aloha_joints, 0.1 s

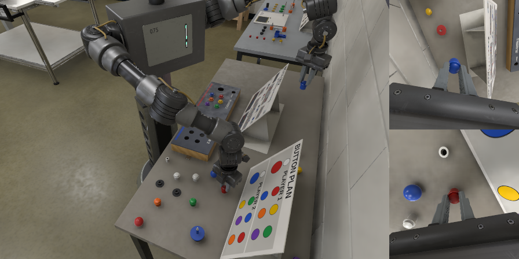R joints 79 -9 -121 46 -61 12 50, 588 -34 38, 0 0 -100, 98 18 0, 20. L joints 128 43 -128 97 -76 25 53, 530 387 364, 1 1 -100, -100 -8 -1, 20. Torso joints 881. Base. Camera 975 -429 907, -60 38 -70, 55 83 -1
[2.228, 0.744, -2.239, 1.699, -1.322, 0.429, 0.933, 0.18, 1.374, -0.149, -2.113, 0.800, -1.059, 0.203, 0.873, 0.18, 0.881, 0.000, 0.000, 0.000]

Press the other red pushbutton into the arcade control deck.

[2.272, 0.744, -2.179, 1.902, -1.319, 0.437, 1.092, 0.00, 1.372, -0.154, -2.116, 0.789, -1.058, 0.207, 0.870, 0.00, 0.881, 0.000, 0.000, 0.000]
